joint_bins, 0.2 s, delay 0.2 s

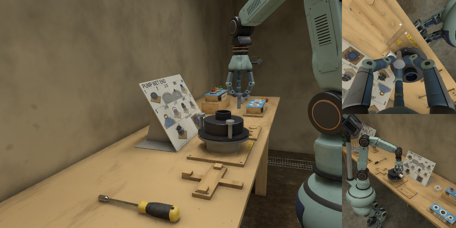R joints 42 -3 113 8 64 -151, 275 -239 208, 1 0 -100, -28 96 0, 23, tips 0 -19 146, 17 10 146, -18 10 146. Torso joints 226. Base. Camera 86 792 372, 42 -88 -23, -91 -42 -4

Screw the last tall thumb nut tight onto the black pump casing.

126 129 135 130 121 111 15 128 128 128 128 128 128 128 128 128 128 128 128 128
